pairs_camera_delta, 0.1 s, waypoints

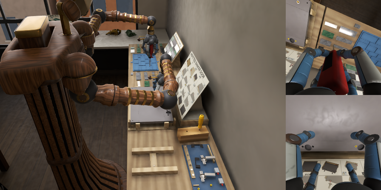R 161 -12 1677, 2 82 57, 68 -43 60, 156, tips 0 -91 179, 86 0 179, 0 85 179, -84 0 179. L 66 -367 1957, -1 83 56, -92 -22 31, 35, tips 0 29 177, 30 -3 177, 2 -26 176, -26 -2 176. Base. Camera 1097, -1 -82 -57

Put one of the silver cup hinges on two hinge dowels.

R: position x=+4 y=+27 z=-32 rotation rx=-0.2 ry=-0.6 rz=+0.1 grip=-17 thumb thumb_x=+0 thumb_y=+8 thumb_z=+0 index index_x=-12 index_y=+0 index_z=+0 middle middle_x=+0 middle_y=-11 middle_z=+0 ring ring_x=+12 ring_y=+0 ring_z=+0 | L: position x=+0 y=-1 z=+0 grip=-14 thumb thumb_x=-2 thumb_y=-24 thumb_z=-14 index index_x=-35 index_y=-1 index_z=-21 middle middle_x=+2 middle_y=+35 middle_z=-24 ring ring_x=+35 ring_y=+0 ring_z=-23 | base forward=+1 left=-1 turn_left=+0.0
